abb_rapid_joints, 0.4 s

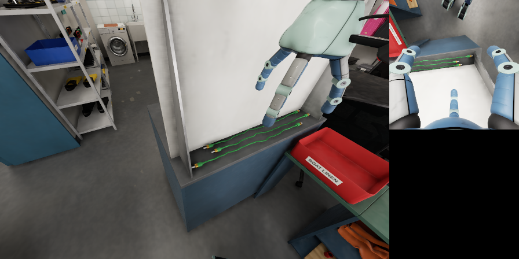R joints -21 -6 68 -4 108 -70, 335 102 390, -2 1 -100, 2 100 1, 137, tips 0 -77 147, 66 38 147, -66 38 147. Torso joints 149. Base. Head 12 44. Camera 63 227 544, 71 15 -69, 21 -98 0
MoveAbsJ [-20.5,-6.0,68.3,-3.5,107.7,-70.0], vmax, fine, tool0;
g_MoveTo 136.8;
Set_thumb [0.0,-76.8,147.1];
Set_index [66.1,38.0,147.2];
Set_middle [-66.1,38.0,147.2];
Set_torso [149.0];
Set_base [0.0,0.0,0.0];
Set_head [11.8,43.9];

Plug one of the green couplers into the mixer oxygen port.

MoveAbsJ [-19.1,-3.0,78.2,2.9,98.4,-64.3], vmax, fine, tool0;
g_MoveTo 105.0;
Set_thumb [0.0,-64.2,146.7];
Set_index [49.4,29.1,146.9];
Set_middle [-49.4,29.1,146.9];
